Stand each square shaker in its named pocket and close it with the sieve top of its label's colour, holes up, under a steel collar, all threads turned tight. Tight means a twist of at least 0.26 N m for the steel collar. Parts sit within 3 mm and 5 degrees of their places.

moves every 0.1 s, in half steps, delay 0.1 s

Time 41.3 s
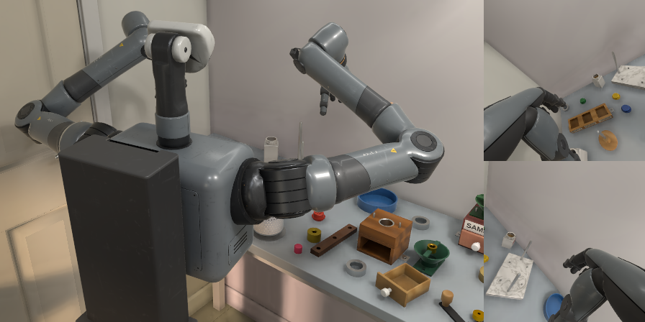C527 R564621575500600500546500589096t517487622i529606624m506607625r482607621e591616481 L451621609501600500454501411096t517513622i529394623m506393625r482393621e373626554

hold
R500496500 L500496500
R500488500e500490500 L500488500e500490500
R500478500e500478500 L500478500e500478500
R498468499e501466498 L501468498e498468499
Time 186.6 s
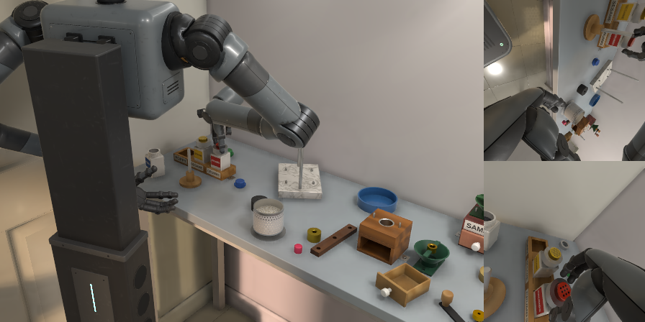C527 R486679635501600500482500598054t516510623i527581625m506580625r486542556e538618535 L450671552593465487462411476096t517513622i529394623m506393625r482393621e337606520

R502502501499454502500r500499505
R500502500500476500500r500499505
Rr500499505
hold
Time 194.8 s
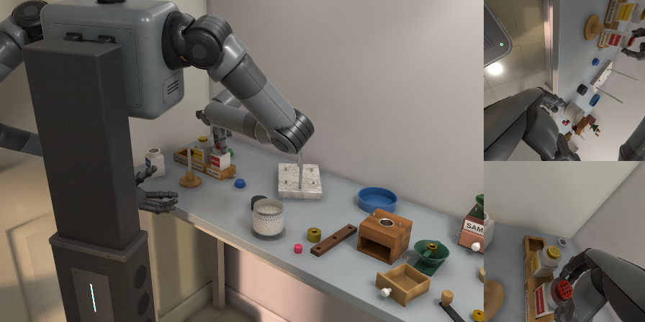C527 R486680635500600500488500599046t509515623i526577625m506577625r487542557e533624531 L450671553593465487462411476096t517513622i529394623m506393625r482393621e337606520

Rt505489500i501512499m500513499r500499505
Rt505489500i501512499m500513499r500499505
Ri501506500m500507500r500499506
Rt502497500
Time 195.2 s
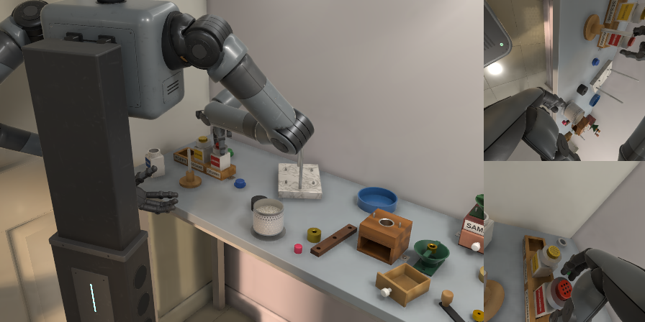C527 R486680635500600500488500599067t514505623i527589624m506589624r487541561e532624531 L450671553593465487462411476096t517513622i529394623m506393625r482393621e337606520

Rr500500504
hold
R499498502
hold
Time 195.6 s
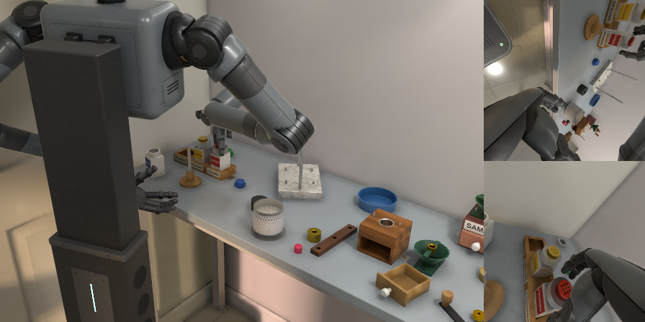C527 R486680635500600500488500599073t516502623i528591625m506591625r487540567e532624531 L450671553593465487462411476096t517513622i529394623m506393625r482393621e337606520

R500496500
R500484500
R500462500
R491442499500498500500e518484513
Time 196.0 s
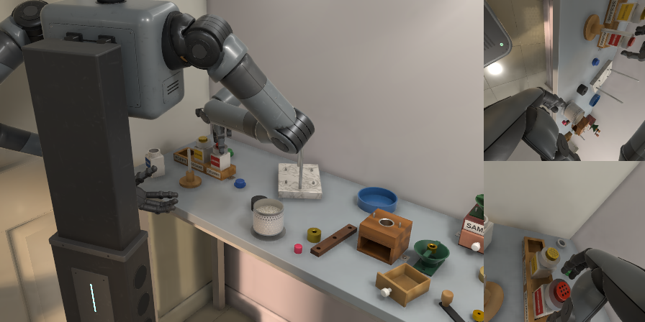C527 R486678635500600500488500599072t516502623i528591625m506591625r487540567e533623531 L450671553593465487462411476096t517513622i529394623m506393625r482393621e337606520

R472430500500492500500
R442440500500484500500
R409464500500478500500
R391490500498474499500
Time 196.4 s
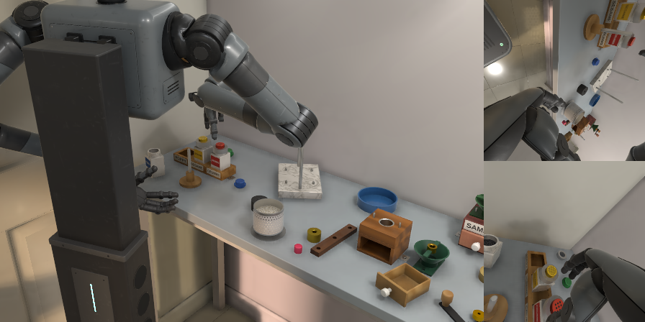C527 R477665635500600500480499598072t516502623i528591625m506591625r487540567e535621536 L450671552593465487462411476096t517513622i529394623m506393625r482393621e337606520

R381508501500470500500
R379518500500468500500
R382520499499468502500
R389524499499472502500
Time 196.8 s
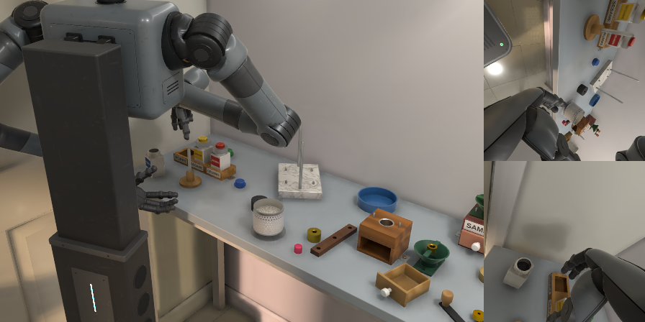C527 R452667635501600500459501591072t516502623i528591625m506591625r487540567e527626547 L450671553593465487462411476096t517513622i529394623m506393625r482393621e337606520

R396530499501478503500
R419534499502484501500e460510532
R452534499502490501500e475504518
R479526499502494501500e488504505
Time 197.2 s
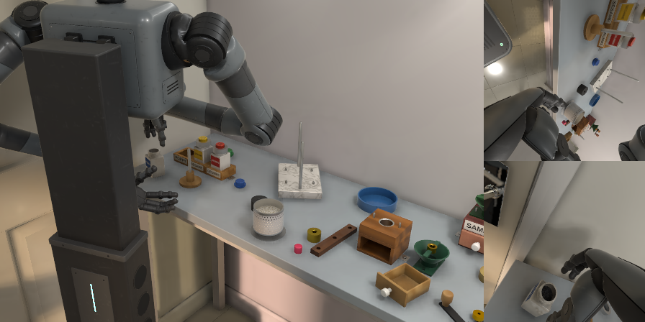C527 R432673635501600500445500584072t516502623i528591625m506591625r487540567e516630557 L450671553593465487462411476096t517513622i529394623m506393625r482393621e337606520

hold
R501502498499500502500
hold
hold
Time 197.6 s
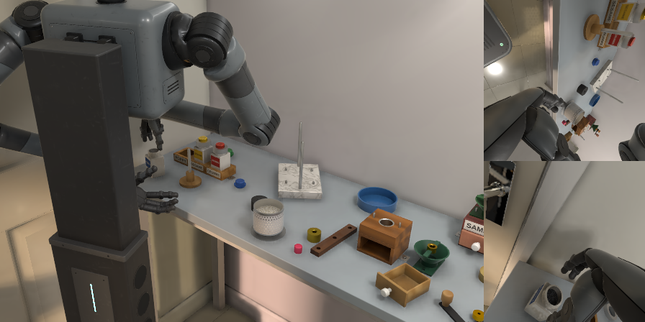C527 R431676635500600500444500583072t516502623i528591625m506591625r487540567e515630558 L450671553593465487462411476096t517513622i529394623m506393625r482393621e337606520

R499514502t501507501i500496500m500495500
R502528501500502500500
R502542501m500495500
R502548501500502500500t500503500i500496500m500495500
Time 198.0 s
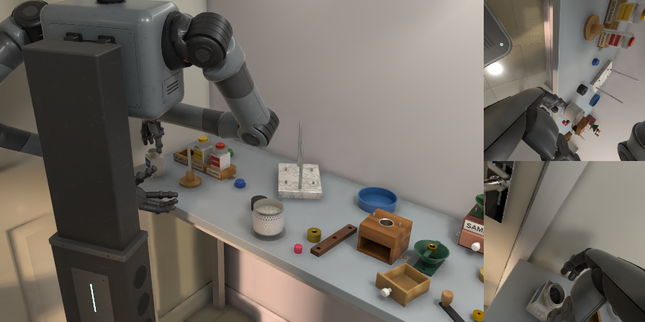C527 R431680635500600500445500583063t517507624i527587625m506587625r487540567e514631557 L450671553593465487462411476096t517513622i529394623m506393625r482393621e337606520

R500546500t500502500i500496500m500495500
R500538500t500502500i500496500m500495500
R500524500t500503500i500496500m500495500
R500512500i500496500m500495500
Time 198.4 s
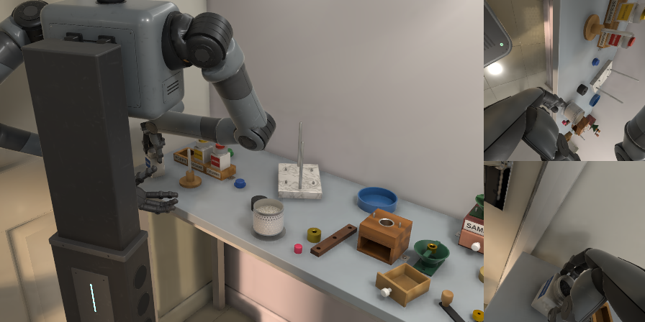C527 R431689635500600500445500584056t517510624i527583625m506581625r487540567e512633555 L450671553593465487462411476096t517513622i529394623m506393625r482393621e337606520

R500506500t500503500i500495500m500494500
Rt500503500i500495500m500494500
Rt500504500i500495500m500494500
Rt500499500i499495500m500500499
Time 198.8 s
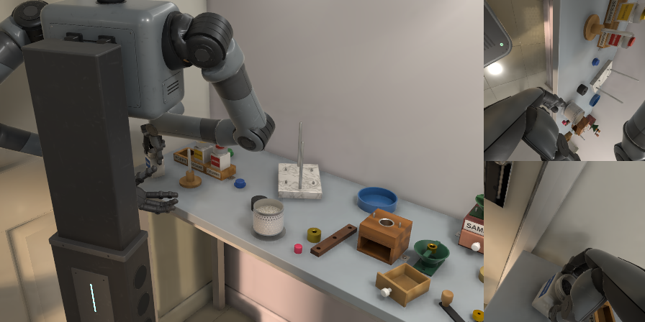C527 R431690635500600500445500584047t517512624i526577625m506575625r487540567e511633555 L450671553593465487462411476096t517513622i529394623m506393625r482393621e337606520

Ri499494499
Rt500504499i500497499m500496499
R500496500t501516498i500494499m500491498r500500498
R505478503t502526495i499490498m500487497r500500497
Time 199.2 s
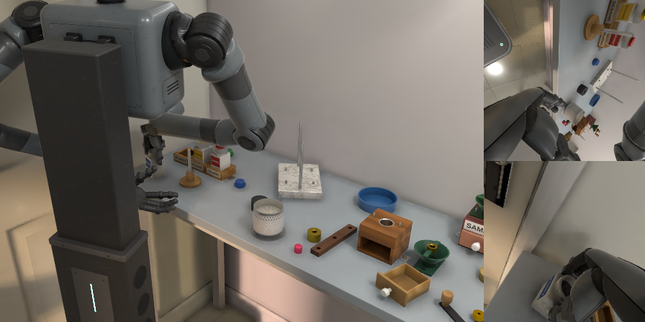C527 R431690635500600500445500584046t517512624i526574624m506574624r487540567e511633555 L450671553593465487462411476096t517513622i529394623m506393625r482393621e337606520

R512456512500496500500t502528495i499488498m500487496
R534446537500488500500t502528494i499486497m500486496r500500497
R558448560500480500500r500500497
R573456576500474500500
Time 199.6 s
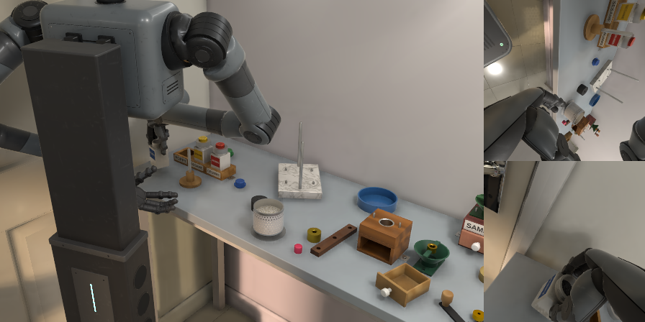C527 R436681640500600500441500580043t517514623i526574625m506573624r487541563e515630558 L450671552593464487462411476096t517513622i529394623m506393625r482393621e337606520

R578466584500472500500m500485495r500500497
R574478579500476500500
R562490567502482501500
R542508543502488501500r500501497
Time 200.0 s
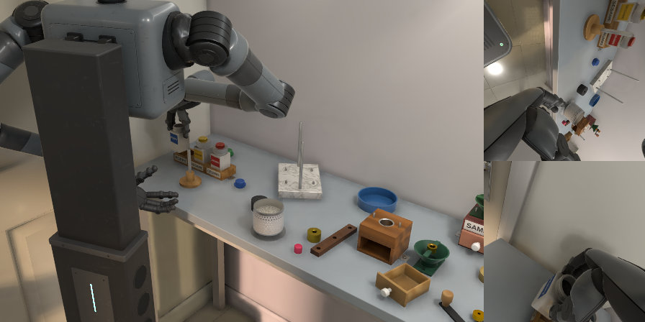C527 R452675657500600500427500568043t517514623i526574625m506573625r487541560e525617571 L450671553593465487462411476096t517513622i529394623m506393625r482393621e337606520

R522520522500494500500
R508518507
hold
Rr500501499
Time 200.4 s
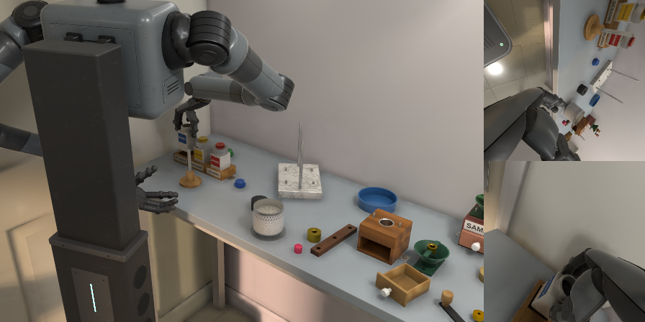C527 R456678662500600500424500565043t517514623i526574625m506573625r487542557e525613574 L450671553593465487462411476096t517513622i529394623m506393625r482393621e337606520

hold
hold
R498504499500498500500
R497510501
R496512502500498500500
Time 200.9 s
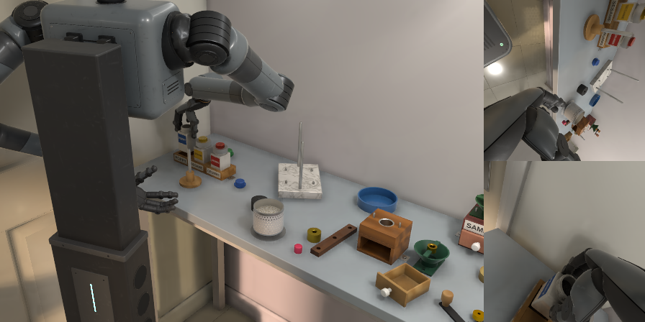C527 R456679661500600500423500564043t517514623i526574625m506573625r486542556e525613574 L450671553593465487462411476096t517513622i529394623m506393625r482393621e337606520

R497512501
R500514500
R501516498e498498503
R500522500
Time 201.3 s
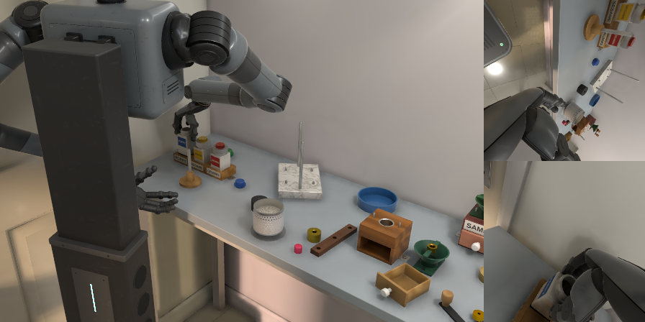C527 R456682662500600500423500564043t517514623i526574625m506573625r486542556e524614575 L450671553593465487462411476096t517513622i529394623m506393625r482393621e337606520

R500526500
R498524499
R500518500
hold
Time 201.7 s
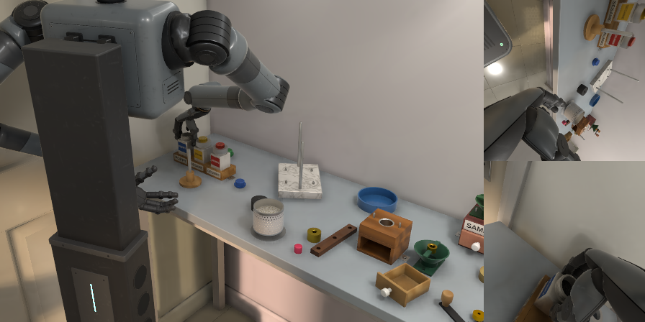C527 R456687662500600500423500564043t517514623i526574625m506573625r486542556e522615575 L450671553593465487462411476096t517513622i529394623m506393625r482393621e337606520

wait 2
Rt502521497i499490499m500488497
Rt500507499i500497499m500496499
Rt500499500i500501500m500501500
Rt500499500i500501500m500501500
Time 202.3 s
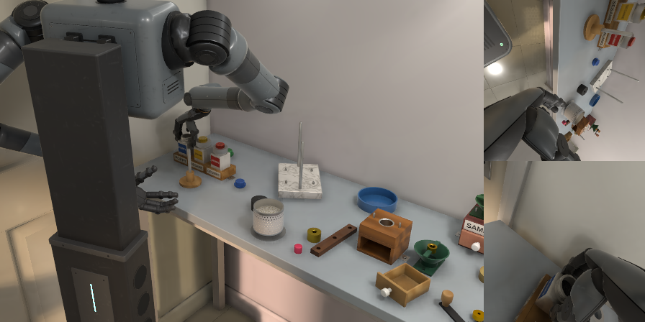C527 R456688662500600500423500564045t517513623i526574625m506573625r486542556e522615575 L450671553593465487462411476096t517513622i529394623m506393625r482393621e337606520

Rt500499500i500502500m500502500
Rt500499500i500502500m500502500
Rt500497500i501505500m500506500r500499502
Rt500498500r500499505
Rt501500500r500499505
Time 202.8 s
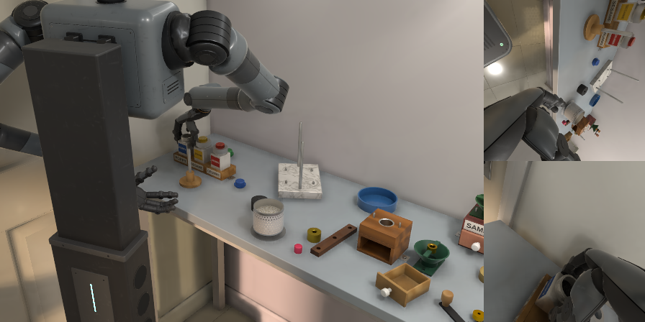C527 R456688662500600500423500564053t517510623i526579625m506579625r487542557e522615575 L450671553593465487462411476096t517513622i529394623m506393625r482393621e337606520

Rt500503500r500499505
Ri500501500r500499505
R500498500r500499505
R500494500
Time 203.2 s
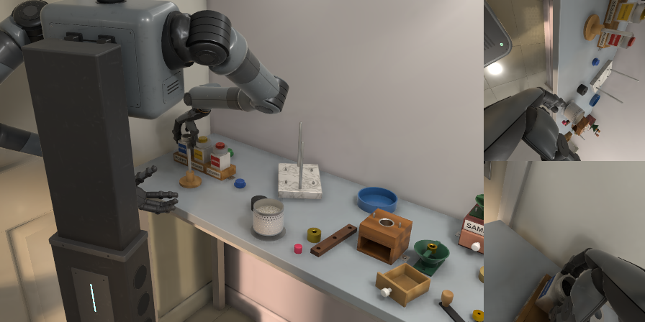C527 R456688662500600500423500564053t517511623i527581625m506581625r487540564e522615575 L450671553593465487462411476096t517513622i529394623m506393625r482393621e337606520

R500474500
R501450498t500502500
R505422496
R511406490500502500500t500501500
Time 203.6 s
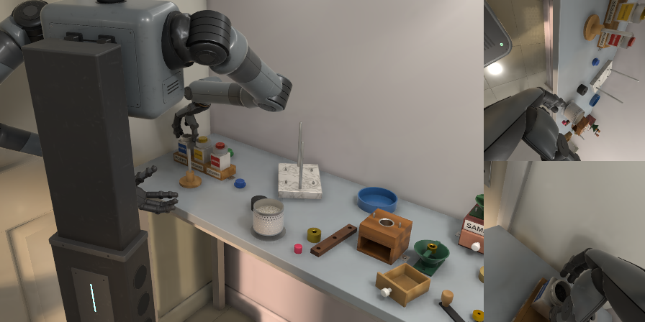C527 R456682662500600500423500564053t517512623i527581625m506581625r487540566e524614575 L450671553593465487462411476096t517513622i529394623m506393625r482393621e337606520

R529408471500504500500
R550426448497506501500
R567452430497508501500
R576474419500510500500
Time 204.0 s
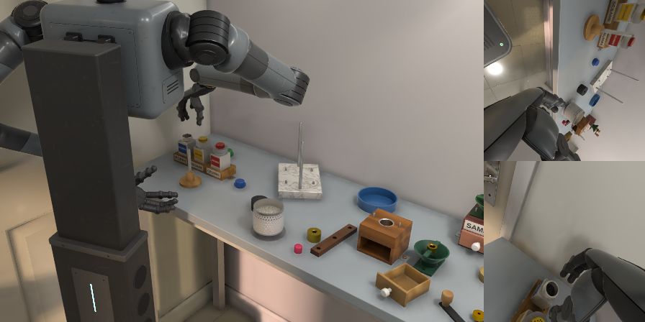C527 R463663654500600500425500566052t517513624i527581625m506581625r487540566e535608569 L450671553593464487462411476096t517513622i529394623m506393625r482393621e337606520

R581490415500510500500
R581498415497510501500
R581506415497512501500
R578514416498512499500
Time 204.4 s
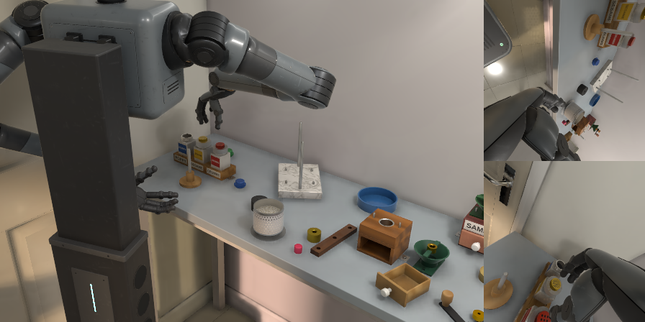C527 R481660636500600501431499572052t517513624i527581625m506581625r487540566e547602548 L450671552593465487462411476096t517513622i529394623m506393625r482393621e337606520

R576530419498510499500
R570548425498510499500e515456423
R560572438500510500500
R546590453500510500500
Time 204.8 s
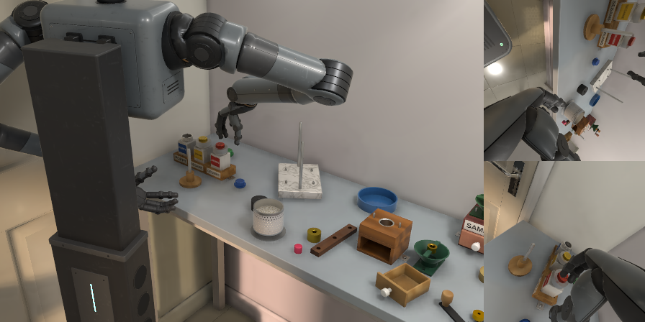C527 R496668619500600500437500578052t517513624i527581625m506581625r487540566e553592528 L450671552593465487462411476096t517513622i529394623m506393625r482393621e337606520

R529596471498508499500
R516592481498506499500
R507570492500504500500
R502546497
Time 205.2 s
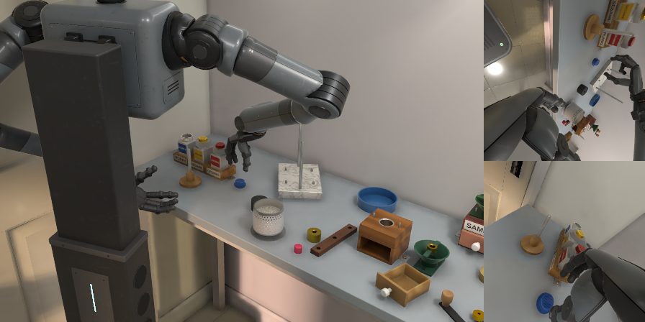C527 R502688613500600500441500581052t517513624i527581625m506581625r487540566e550597522 L450671553593465487462411476096t517513622i529394623m506393625r482393621e337606520

R498522499
hold
hold
hold
R503512499t500505500i500495500m500495500
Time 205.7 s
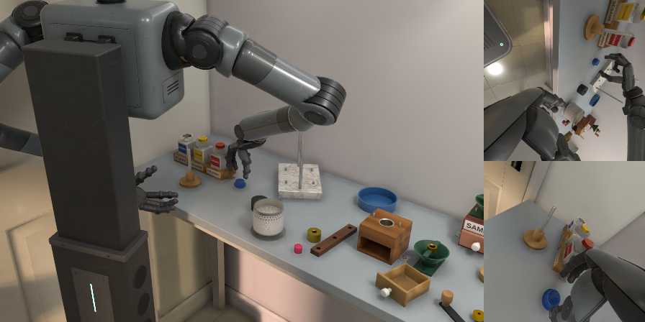C527 R502692613500600500442500581052t517513624i527581625m506581625r487540566e549601522 L450671552593465487462411476096t517513622i529394623m506393625r482393621e337606520

R503524499
R502530501i500495500m500495500
R500528500t500504500i500495500m500495500
R500522500t500504500i500495500m500495500
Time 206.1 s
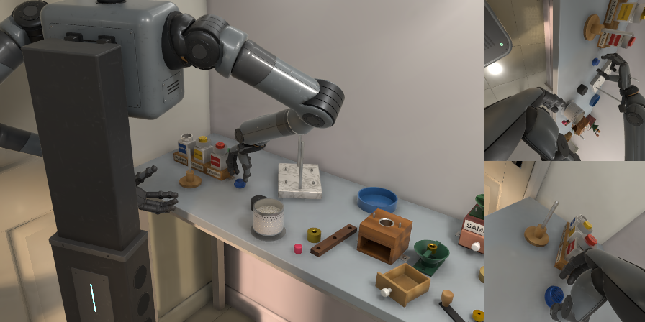C527 R503696613500600500442500581043t517517624i526576625m506576625r487540566e548603523 L450671552593465487462411476096t517513622i529394623m506393625r482393621e337606520

R500516500i500495500m500495500
R500508500t500504500i500495500m500495500
R500504500t500504500i500495500m500495500
Rt500504500i500495500m500495500
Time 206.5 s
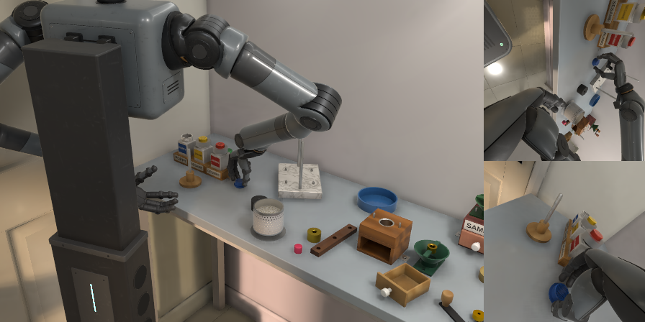C527 R503700613500600500442500581033t517521624i526570625m506570625r487540566e547606523 L450671553593465487462411476096t517513622i529394623m506393625r482393621e337606520

Rt500504500i500495500m500495500
Rt500504500i500495500m500495500
Rt500500499i500499500m500494500
Rt500501500i500499500m500499500
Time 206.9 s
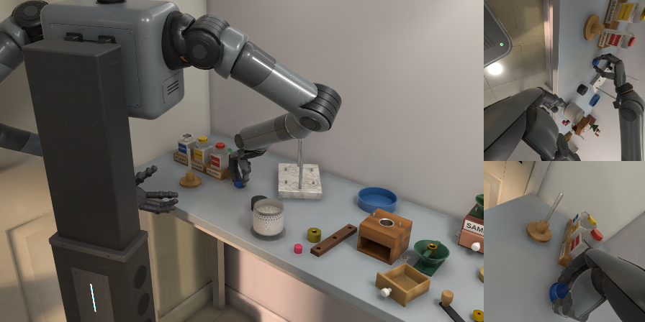C527 R503700613500600500442500581024t517525624i525565625m506564625r487540566e546606523 L450671553593465487462411476096t517513622i529394623m506393625r482393621e337606520

Rt501508499i500496499m500498499r500500499
R500496500t501514497i499494498m500496497r500500497
R500476500t501511498m500496498
R499450502500498500500t501511497m500495498r500500497
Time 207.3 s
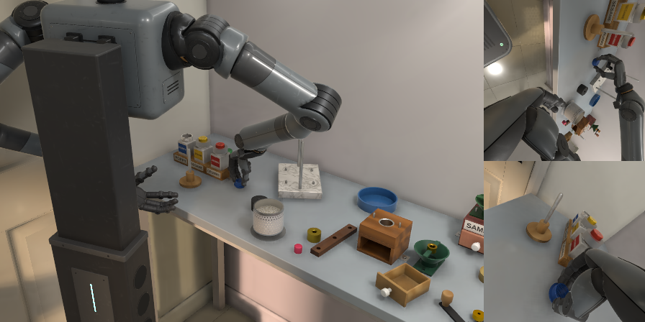C527 R502700613500600500442500581022t517525624i525564625m506563625r487540565e547606523 L450671553593465487462411476096t517513622i529394623m506393625r482393621e337606520

R494422506500494500500i499494498r500500497
R488400512500490500500t501511497r500500497
R480392523500486500500t501512497i499493498r500500497
R467396536500484500500t501514497m500494498r500500497
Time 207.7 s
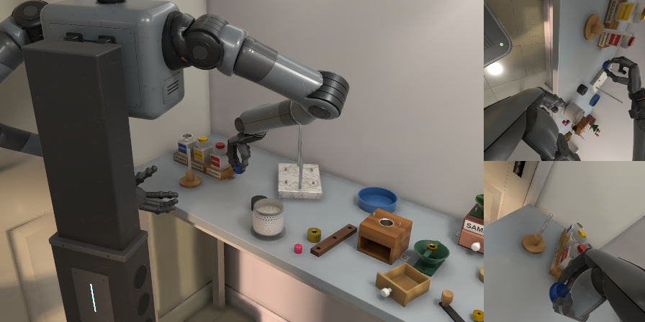C527 R501684614500600500439500579021t517526623i525564624m506563625r487540561e551596523 L450671552593465487462411476096t517513622i529394623m506393625r482393621e337606520

R450412552499482502500t502516496i499492498m500493497
R436432564497480501500r500501498
R426456577498480499500t502515496
R421480581500480500500r500501499
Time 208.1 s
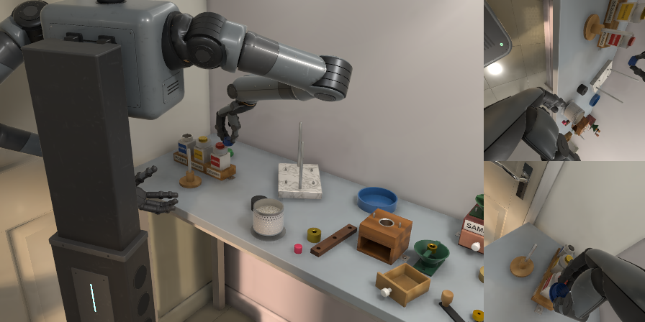C527 R491665624500600500429500570021t517526623i525564625m506563624r487540558e553592535 L450671552593465487462411476096t517513622i529394623m506393625r482393621e337606520

R417496585502480501500
R418504584502482501500r500501499
R418506584500484500500
R419510582500484500500
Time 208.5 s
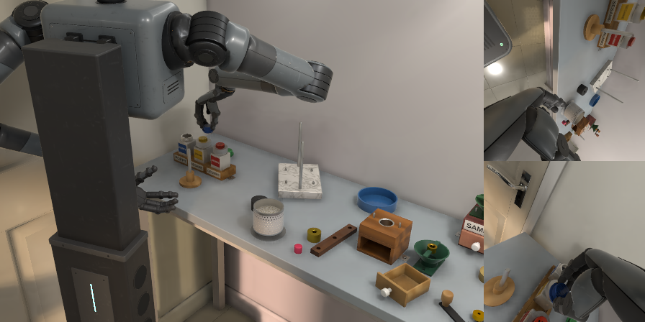C527 R474663642500600500419500559021t517526623i525564625m506563624r487542557e545601557 L450671553593465487462411476096t517513622i529394623m506393625r482393621e337606520

R425516576502486501500
R436524564502490501500
R461532542
R482532519502498501500
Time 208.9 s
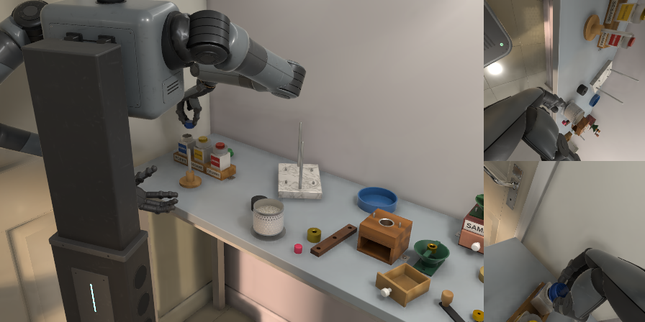C527 R458667659500600499413501550021t517526623i525564625m506563624r487542557e531605577 L450671553593465487462411476096t517513622i529394623m506393625r482393621e337606520

R497520505
hold
hold
hold
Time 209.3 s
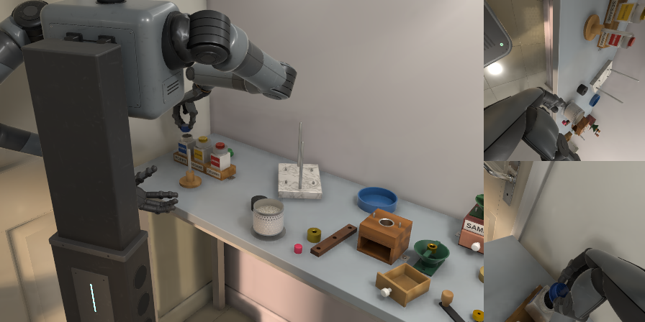C527 R455671661500600500413500549021t517526623i525564625m506563624r487542557e527607579 L450671552593465487462411476096t517513622i529394623m506393625r482393621e337606520

R502510501
R503520499
R503520499
R503516499
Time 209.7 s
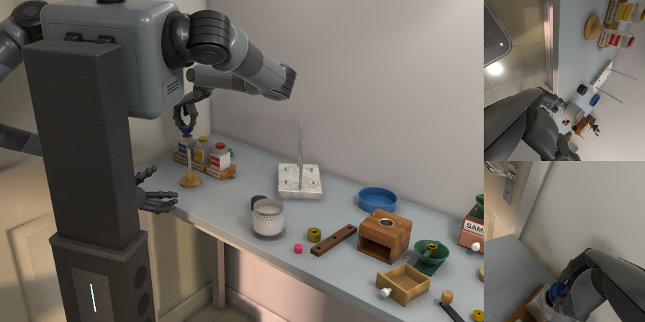C527 R456673661500600500413500549021t517526623i525564625m506563624r487542557e527608579 L450671553593465487462411476096t517513622i529394623m506393625r482393621e337606520

R500512500
R500512500
R500512500
R500512500
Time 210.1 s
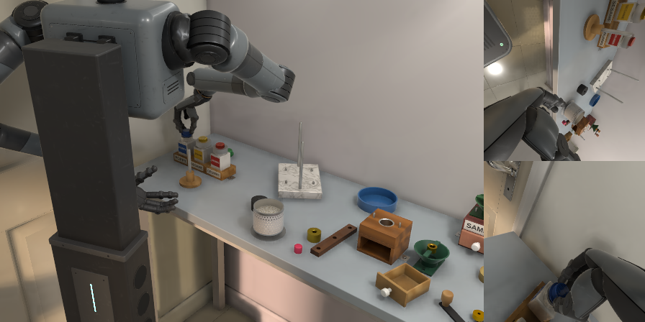C527 R456676661500600500413500549021t517526623i525564625m506563624r487542557e526609578 L450671553593465487462411476096t517513622i529394623m506393625r482393621e337606520

R500508500
hold
hold
Rt501508499i500496499m500497499
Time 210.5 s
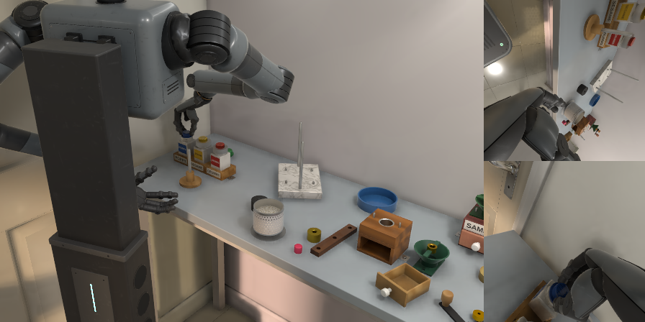C527 R456677661500600500413500549022t517525624i525565625m506563625r487542557e526609578 L450671552593465487462411476096t517513622i529394623m506393625r482393621e337606520

R500502500t501500500i500499500m500499500
Rt500499500i500501500m500501500
Rt500499500i500502500m500502500
Rt500499500i500503500m500503500
Rt500498500i500503500m500503500
Rt500492500i501509500m500512500r500499504
Rt500487500i501513500m500520500r500498506
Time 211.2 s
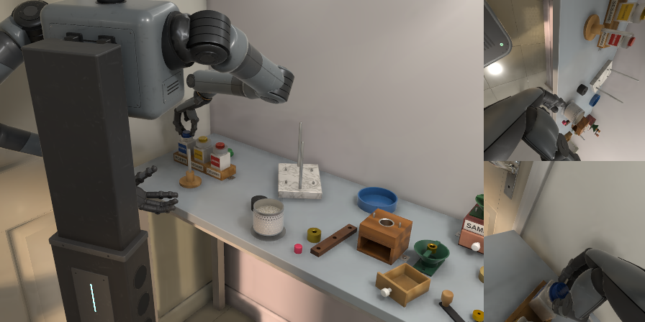C527 R456678661500600500413500549026t517524624i525568625m506565624r487542557e526609578 L450671552593465487462411476096t517513622i529394623m506393625r482393621e337606520

Rt500483500i502517500m500527499r500498506
Rt500486500i501515500m500527498r500499506
Rt500492500m500509500r500500504
Rm500498501
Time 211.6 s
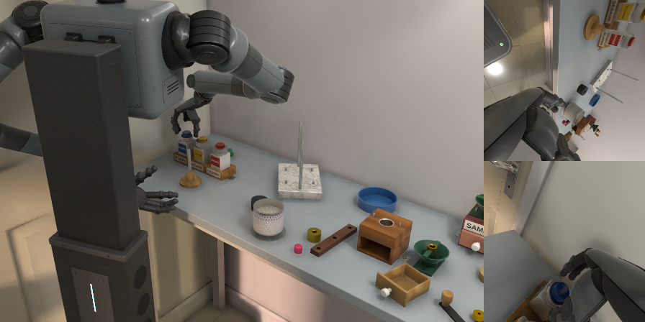C527 R456678661500600500413500549065t517507624i527585625m506592623r487540564e526609578 L450671553593465487462411476096t517513622i529394623m506393625r482393621e337606520

Rm500493502
Rr500500501
hold
R500498500
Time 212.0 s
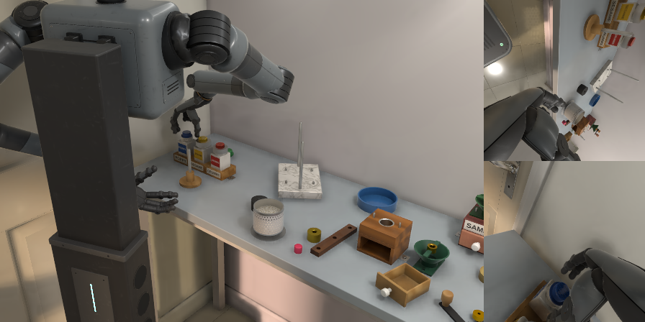C527 R456678661500600500413500549069t517504624i527589625m506590625r487540566e526609578 L450671553593465487462411476096t517513622i529394623m506393625r482393621e337606520

R500486500e507490504
R500468500
R506466513500506500500
R515482534500516500500
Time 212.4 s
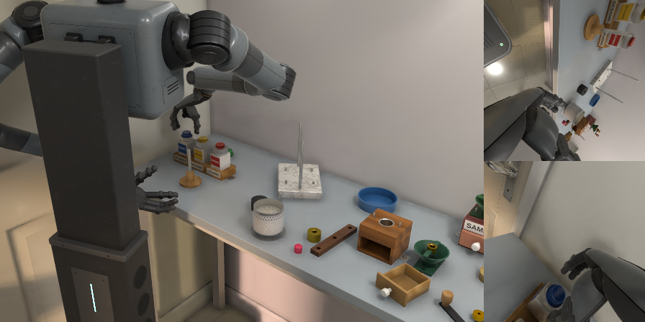C527 R456673662500600500413500550069t517504624i527589625m506590625r487540567e527607579 L450671553593465487462411476096t517513622i529394623m506393625r482393621e337606520

R521506559500530500500
R527528579500548500500
R533544589500560500500
R534552592501566498500
